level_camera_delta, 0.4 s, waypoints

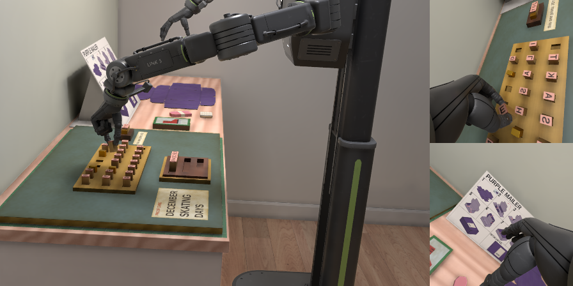R -126 243 2006, 0 100 0, -100 0 0, 81, tips 13 -10 103, 18 89 104, 3 90 105, -11 90 102, -24 88 86. L -243 442 1369, 18 97 -17, 76 -25 -60, 5, tips 12 -28 104, 13 -53 105, 6 -37 54, -8 -34 49, -18 -33 44. Base. Camera 1343, 2 30 95, 100 -6 0

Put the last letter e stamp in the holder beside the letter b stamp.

R500500500500500500500 L562498498487611491495t501489497i501510497m500499499r499499499l500499499 B500500500
